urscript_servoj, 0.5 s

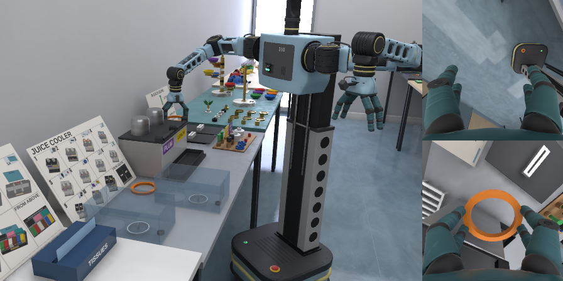R joints 89 87 -113 106 -98 66 31, 386 -441 163, 2 -1 -100, -98 19 -2, 88, tips 19 -52 132, 19 53 132, -19 52 132, -19 -52 132. L joints 85 124 -72 119 -81 101 -94, 235 527 378, 0 0 -100, 0 -100 0, 112, tips 19 66 131, 19 -66 131, -19 -66 131, -19 66 131. Torso joints 748. Base. Camera 1141 1233 677, -47 -82 -33, -87 50 2
servoj([1.5582, 1.5205, -1.9734, 1.8452, -1.7032, 1.1571, 0.5460]) # right
rq_move(54) # right
set_thumb([0.019, -0.052, 0.132]) # right
set_index([0.019, 0.053, 0.132]) # right
set_middle([-0.019, 0.052, 0.132]) # right
set_ring([-0.019, -0.052, 0.132]) # right
servoj([1.4861, 2.1659, -1.2566, 2.0720, -1.4095, 1.7623, -1.6414]) # left
rq_move(0) # left
set_thumb([0.019, 0.066, 0.131]) # left
set_index([0.019, -0.066, 0.131]) # left
set_middle([-0.019, -0.066, 0.131]) # left
set_ring([-0.019, 0.066, 0.131]) # left
set_torso([0.748])
set_base([0.000, 0.000, 0.0000])

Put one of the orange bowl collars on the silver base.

servoj([1.7808, 1.2941, -1.8603, 1.7145, -1.5335, 1.4718, 0.9307]) # right
rq_move(89) # right
set_thumb([0.019, -0.031, 0.132]) # right
set_index([0.019, 0.018, 0.130]) # right
set_middle([-0.019, 0.017, 0.130]) # right
set_ring([-0.019, -0.018, 0.130]) # right
servoj([1.4852, 2.1658, -1.2562, 2.0714, -1.4093, 1.7616, -1.6418]) # left
